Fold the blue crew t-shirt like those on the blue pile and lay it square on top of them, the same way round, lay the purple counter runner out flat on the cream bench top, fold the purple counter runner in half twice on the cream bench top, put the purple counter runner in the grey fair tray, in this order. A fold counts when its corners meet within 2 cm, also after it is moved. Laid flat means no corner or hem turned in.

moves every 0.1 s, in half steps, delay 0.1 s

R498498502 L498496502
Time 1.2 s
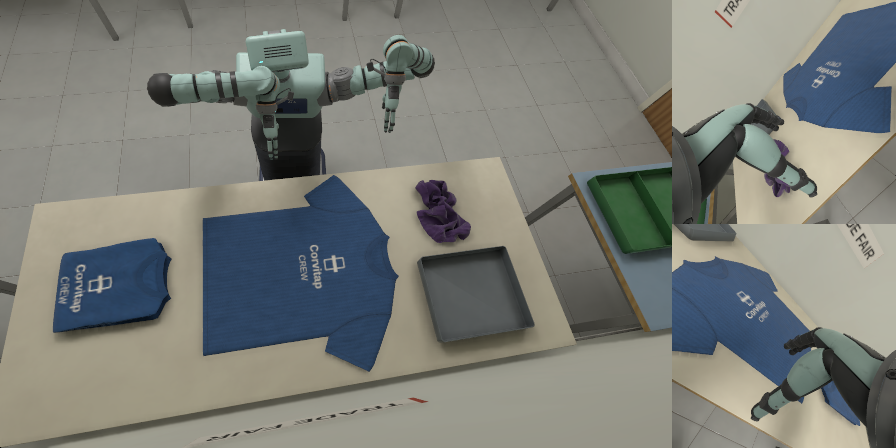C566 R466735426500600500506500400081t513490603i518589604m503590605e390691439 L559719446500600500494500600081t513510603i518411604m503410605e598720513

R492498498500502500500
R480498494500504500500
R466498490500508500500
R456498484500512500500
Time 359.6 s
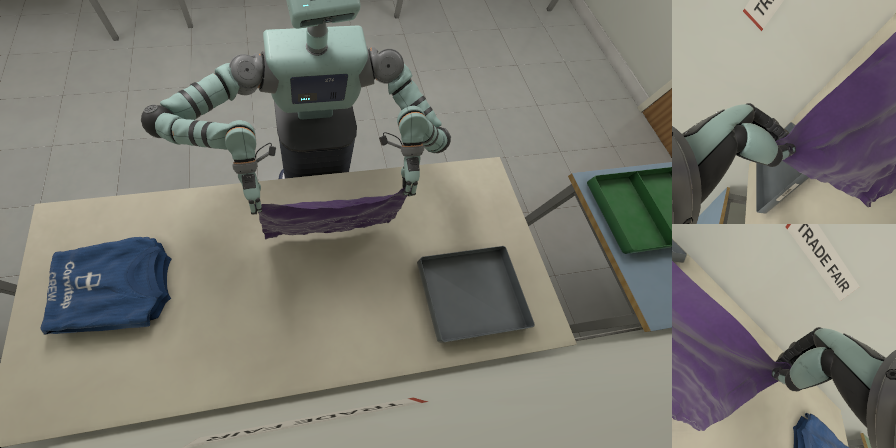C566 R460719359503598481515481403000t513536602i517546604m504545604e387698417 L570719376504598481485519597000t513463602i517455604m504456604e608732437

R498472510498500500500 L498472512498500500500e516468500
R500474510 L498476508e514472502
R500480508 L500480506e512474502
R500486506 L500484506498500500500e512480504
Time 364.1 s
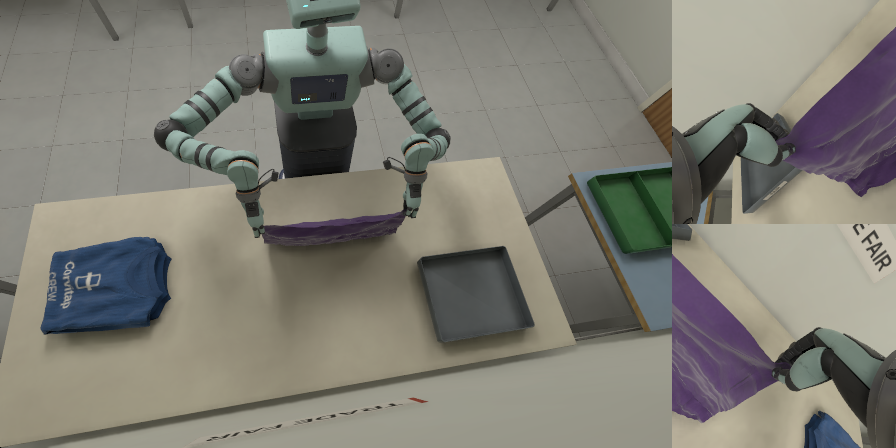C566 R462732346500600498516498401000t513536602i517546604m504545604e396706408 L572732363500600498484502599000t513463602i517455604m504456604e605733434

R504522478504500500500 L504522478502500500500
R504522478 L502522478504500500500
R504522478502500500500 L504522478
R502522478504500502500 L504522478502500502500
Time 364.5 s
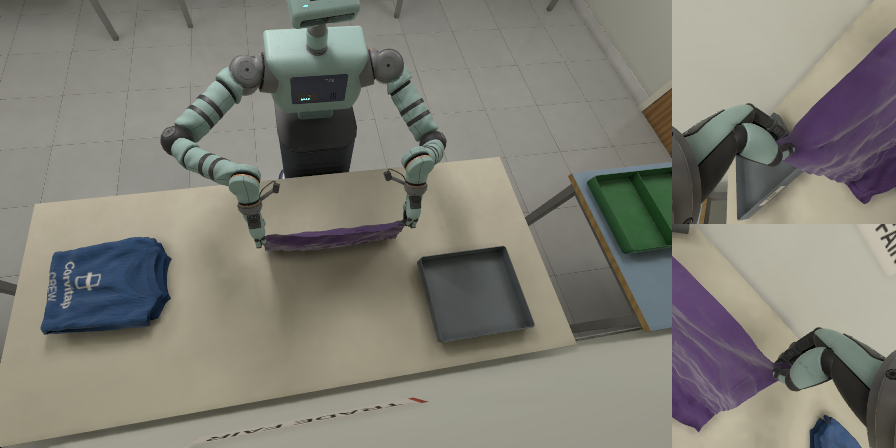C566 R463738340500600501516501401000t513537602i517546604m504545604e400709406 L573737357500600501484499599000t513463602i517455604m504456604e602734432

R504522478 L504524480504500502500
R504524478502500500500 L504524480
R504526478 L504526478502500500500
R504526478 L502526478
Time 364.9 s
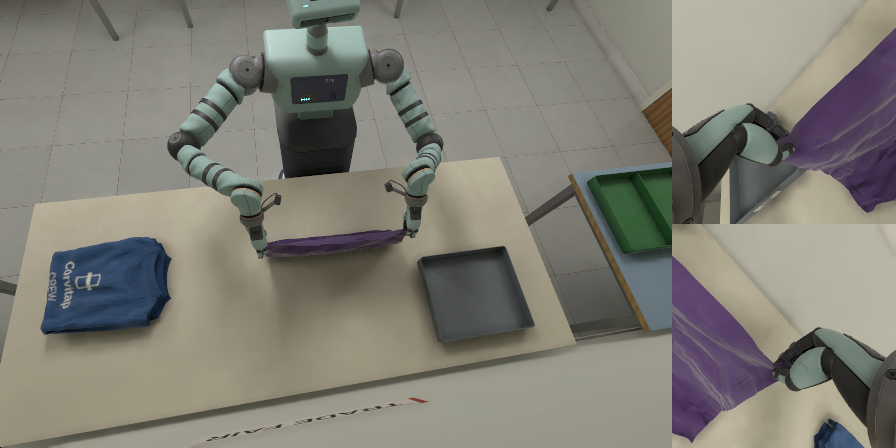C566 R463744335500600504516504401000t513537602i517546604m504545604e404713404 L574744352499600504485496599000t513463602i517455604m504456604e599735431

R502526478 L502526478498500500500
R504526480498500500500 L504526478496500500500
R504526480496500500500 L504526480496500498500
R504528482494500500500 L504528484496500498500
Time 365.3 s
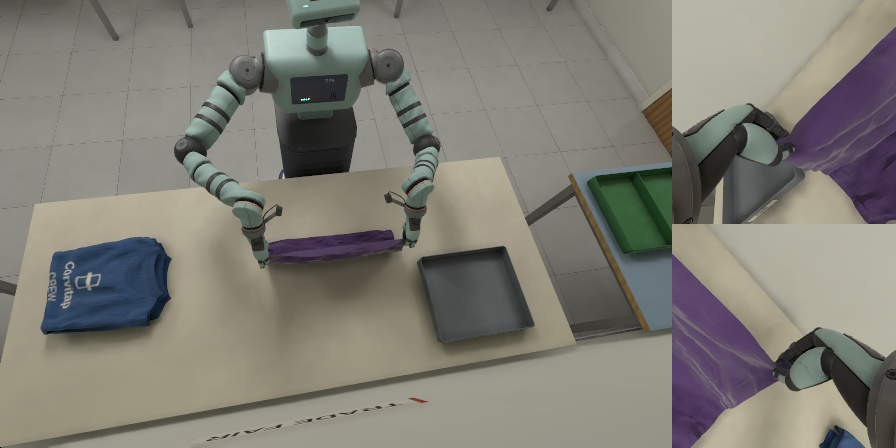C566 R464750330500600504516504401000t513537602i517546604m504545604e407715403 L575749347499600504485496599000t513463602i517455604m504456604e598736431

R502528486 L502528488496500500500
R502528492496500500500 L502528492494500500500
R500528498492500498500 L500528498492500498500
R500530504488500498500 L500530504490500498500
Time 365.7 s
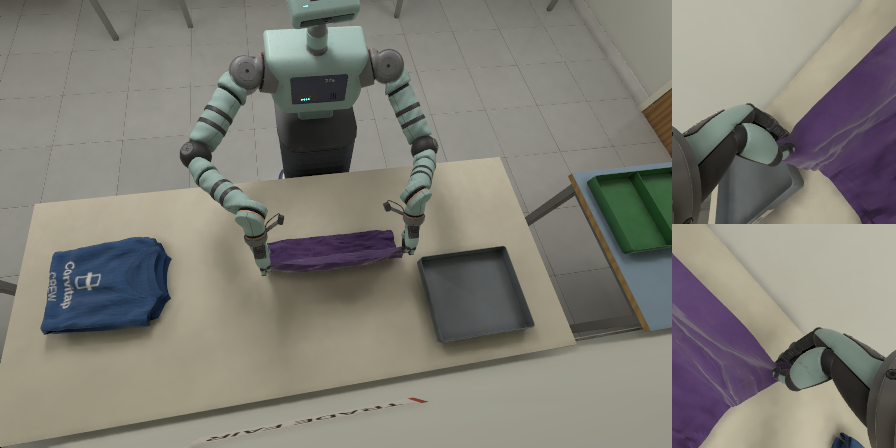C566 R465758326500600500516500401000t513537602i517546604m504545604e409721403 L575757343500600500485500599000t513463602i517455604m504456604e597740432

R498530512486500498500 L498530512486500498500
R496530518484502498500 L498530518484500498500
R496530524484500498500 L498530522484500498500
R496528526484500498500 L498530526484500498500
